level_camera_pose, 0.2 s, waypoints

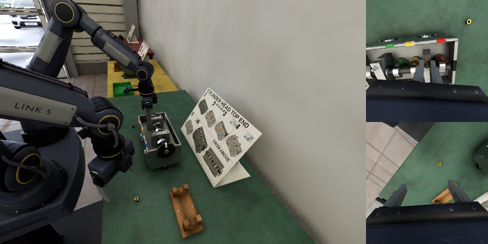R -159 423 291, 0 100 0, 37 0 93, 93. L -145 461 688, 1 100 1, -16 0 99, 12. Base. Camera 629, 3 58 82, 100 -5 0
R460606323500600500537500593093 L464615422501600501484500599012 B500500500

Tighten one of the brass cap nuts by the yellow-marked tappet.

R460606323500600500539500592093 L464615422500600500564500577000 B499500500
